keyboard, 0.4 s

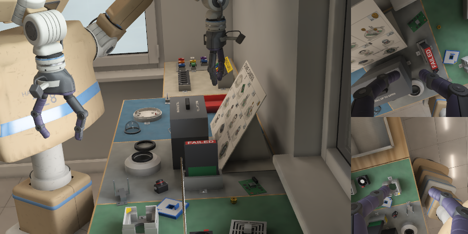R -278 413 995, 0 100 0, -96 0 27, 64, tips 0 -40 146, 0 40 147. L 101 435 1412, 0 100 0, -37 0 -93, 30, tips 0 24 146, 0 -23 146. Base. Camera 1526, -2 36 93, 100 6 0

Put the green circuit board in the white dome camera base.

B 20 -31 -2.7
